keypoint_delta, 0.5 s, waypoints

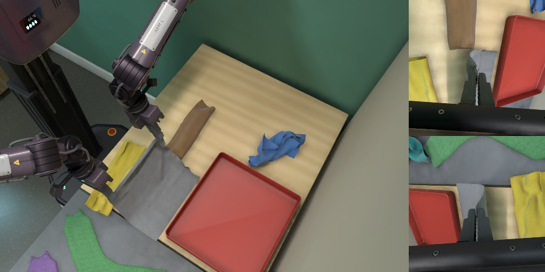R -249 996 354, 38 89 -24, -76 45 48, 2. L -123 996 553, 38 89 -24, 76 -45 -47, 3. Base. Camera 1957, 2 88 48, 100 -2 0

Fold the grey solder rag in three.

R482516510491506506497501502 L484516510496502503488504508 B500500500
